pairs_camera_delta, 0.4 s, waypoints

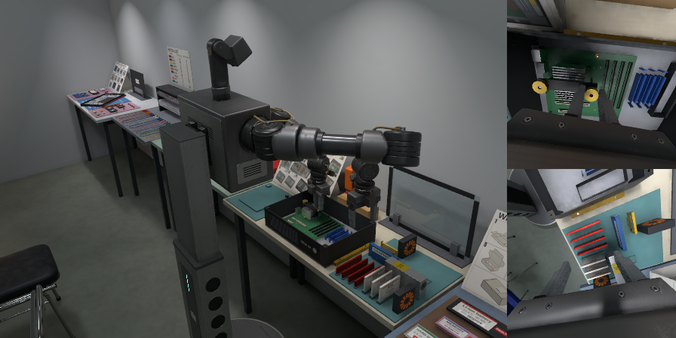R 388 183 1506, 7 91 42, 90 -24 37, 80. L 290 165 1891, 7 91 42, 44 35 -83, 24. Base. Camera 1054, -7 -91 -42

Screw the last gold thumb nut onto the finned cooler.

R: position x=+0 y=+0 z=+0 | L: position x=+1 y=+2 z=+1 rotation rx=+0.0 ry=+0.0 rz=-0.1 grip=-24 | base forward=+0 left=+0 turn_left=+0.0
